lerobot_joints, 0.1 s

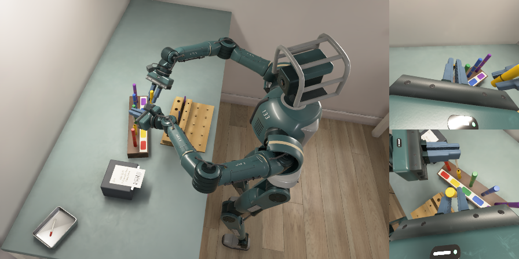R joints 98 18 -85 64 -70 64 -25, 613 18 207, 23 60 -76, 93 -36 0, 15. L joints 106 39 -112 97 23 -32 -92, 668 109 205, 89 -34 -29, -36 -93 0, 6. Torso joints 440. Base. Camera 288 896 1219, 8 -60 -80, -97 -22 7
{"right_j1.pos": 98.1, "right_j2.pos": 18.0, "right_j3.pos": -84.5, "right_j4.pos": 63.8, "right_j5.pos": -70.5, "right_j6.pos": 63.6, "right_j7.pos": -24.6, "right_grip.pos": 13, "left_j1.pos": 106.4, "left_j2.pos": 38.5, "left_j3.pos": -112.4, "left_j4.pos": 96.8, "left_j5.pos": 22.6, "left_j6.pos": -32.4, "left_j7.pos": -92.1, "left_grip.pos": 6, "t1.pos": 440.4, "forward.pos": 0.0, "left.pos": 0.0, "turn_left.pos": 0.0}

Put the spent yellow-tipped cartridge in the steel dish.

{"right_j1.pos": 98.2, "right_j2.pos": 18.0, "right_j3.pos": -84.5, "right_j4.pos": 63.8, "right_j5.pos": -70.5, "right_j6.pos": 63.6, "right_j7.pos": -24.6, "right_grip.pos": 0, "left_j1.pos": 106.4, "left_j2.pos": 38.6, "left_j3.pos": -112.4, "left_j4.pos": 96.8, "left_j5.pos": 22.6, "left_j6.pos": -32.4, "left_j7.pos": -92.1, "left_grip.pos": 6, "t1.pos": 440.4, "forward.pos": -3.1, "left.pos": 12.5, "turn_left.pos": -1.0}
